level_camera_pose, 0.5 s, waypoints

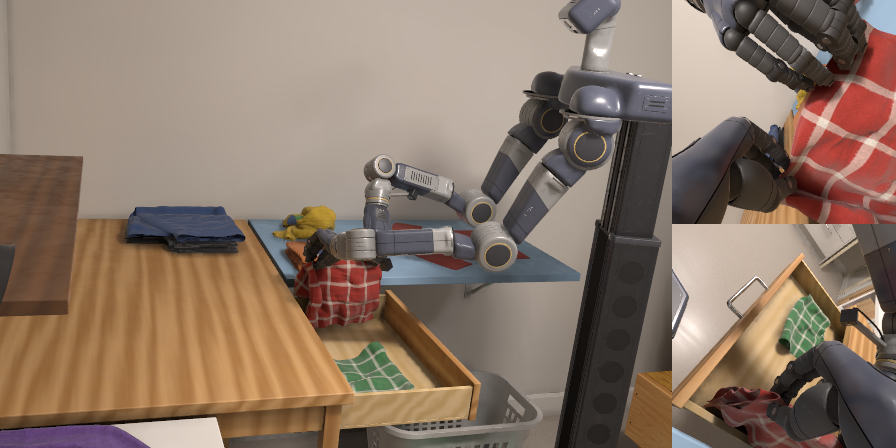R 146 599 1828, -22 97 8, 28 14 -95, 0, tips 18 35 124, 24 52 125, 8 49 126, -13 47 122, -28 49 110. L 8 608 1786, -50 77 38, 0 45 -90, 0, tips 14 -40 124, 19 -58 125, 1 -53 128, -12 -47 122, -27 -49 109. Base. Camera 1493, 2 27 96, 100 -9 0
R537650707478597508528514405000t500500500i500500500m500500500r500500500l500500500 L502652696450577538500545410000t500500500i500500500m500500500r500500500l500500500 B500500500

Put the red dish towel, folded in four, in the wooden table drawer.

R544656701481598509528514405000t501533484i496485493m496489494r500501500 L510658691450576541500547412000t505468484i500517493m505515492
